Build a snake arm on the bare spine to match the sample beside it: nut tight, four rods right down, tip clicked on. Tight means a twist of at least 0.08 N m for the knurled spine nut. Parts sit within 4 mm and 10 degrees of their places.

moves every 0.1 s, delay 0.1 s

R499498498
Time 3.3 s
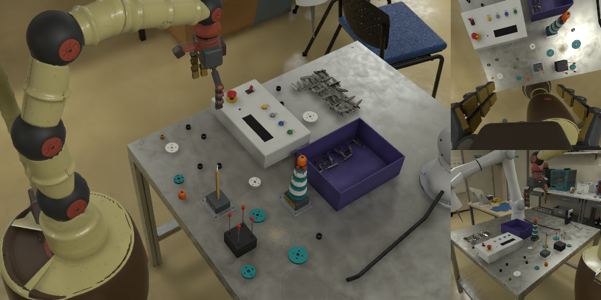C548 R487772546500600500538500408132e413672477

B501504500
B503514500
R499499501 B505527500
B508540500
B510550500
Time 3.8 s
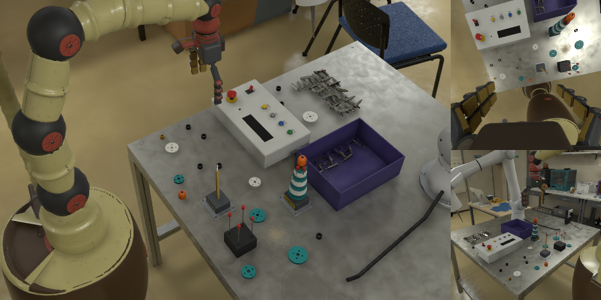C548 R486771553499600500538500408132e412672483

B511557500
B511560500
B512559500
B511556500
B509549500
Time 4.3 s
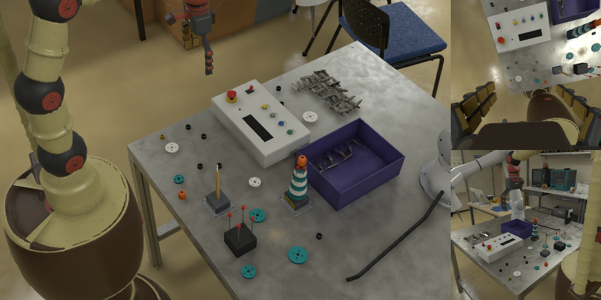C548 R479772585500600499538500408132e406672512

R500498496 B507538500
B505525500
B502512500
hold
hold
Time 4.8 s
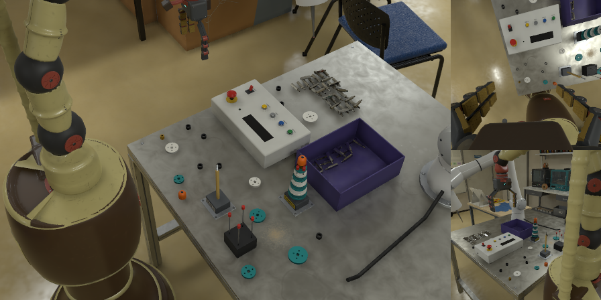C548 R476772599499600499538500408132e402672529

hold
hold
hold
hold
hold
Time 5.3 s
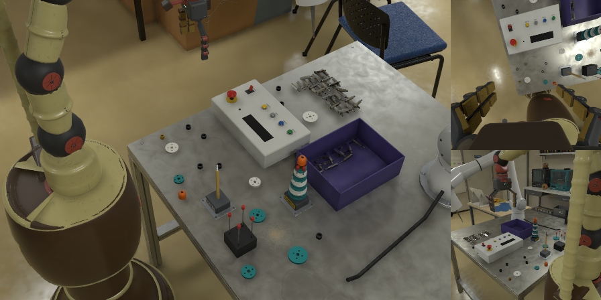C548 R476772599499600499538500408132e403672530

hold
hold
hold
R500511492500500500460
R500524484500500500460
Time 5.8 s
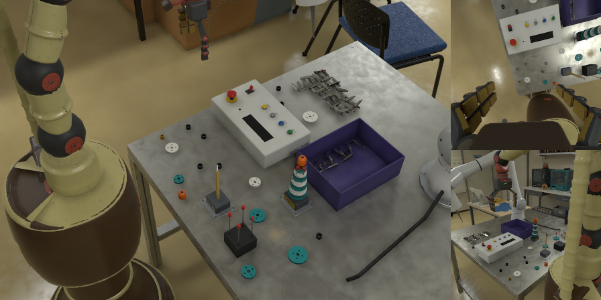C548 R477772599500600500538500408132e403672530

R500537478500500500460
R500545477
R500550477500500499460
R500550477500500499460
R500550477500500499460
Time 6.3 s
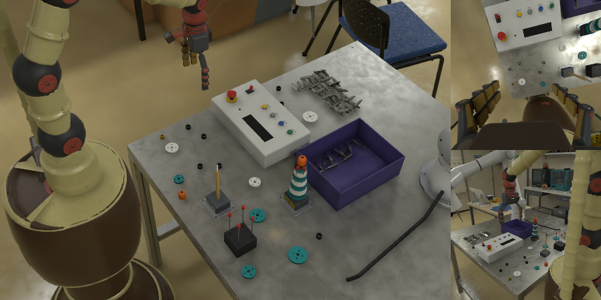C548 R477795588499600499538500408113e405674530

R500550476500500500460
R500550476500500500460
R500550477501500499460
R500550477501500499464
R500550477500500499500
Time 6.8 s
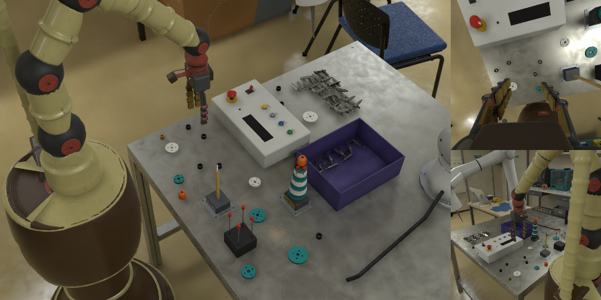C548 R477823576499600500538500407067e414679533

R500550477
R500551479
R500552483
R500550488
R500541493
